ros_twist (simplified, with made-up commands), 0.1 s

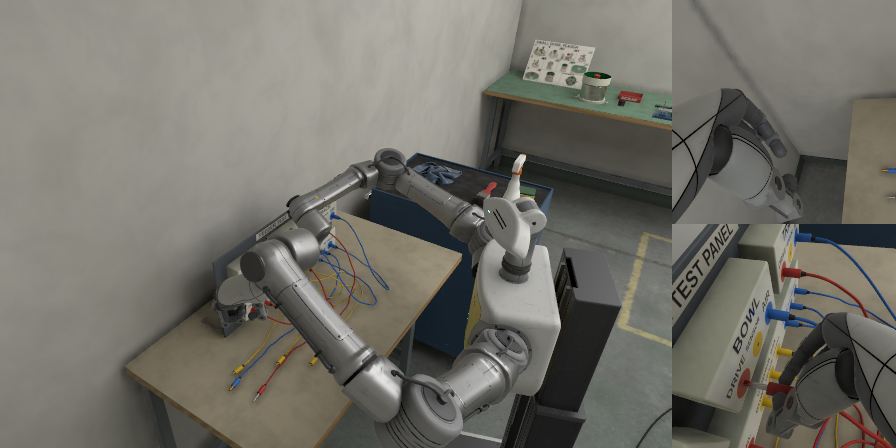R 680 -200 199, 60 7 -80, -35 -87 -34, 2, tips 17 37 122, 19 62 124, 7 49 68, -11 47 60. L 602 350 462, 5 -17 -98, -96 -29 0, 10, tips 17 -32 122, 18 -70 124, 7 -47 80, -11 -43 71. Base. Camera 245 1027 1171, 20 -81 -54, -97 -24 1

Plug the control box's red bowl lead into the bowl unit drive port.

right_twist: {linear: {x: 0.026, y: -0.008, z: 0.001}, angular: {x: 0.00, y: 0.00, z: 0.00}}
right_gripper: {position: 0.000}
right_thumb: {thumb_x: 0.000, thumb_y: 0.036, thumb_z: -0.016}
right_index: {index_x: 0.006, index_y: -0.036, index_z: -0.021}
right_middle: {middle_x: 0.000, middle_y: 0.000, middle_z: 0.000}
right_ring: {ring_x: 0.000, ring_y: 0.000, ring_z: 0.000}
left_twist: {linear: {x: 0.000, y: 0.000, z: 0.000}, angular: {x: 0.00, y: 0.00, z: 0.00}}
left_gripper: {position: 0.010}
left_thumb: {thumb_x: 0.000, thumb_y: 0.000, thumb_z: 0.000}
left_index: {index_x: 0.000, index_y: 0.000, index_z: 0.000}
left_middle: {middle_x: 0.000, middle_y: 0.000, middle_z: 0.000}
left_ring: {ring_x: 0.000, ring_y: 0.000, ring_z: 0.000}
cmd_vel: {linear: {x: 0.000, y: 0.000}, angular: {z: 0.00}}
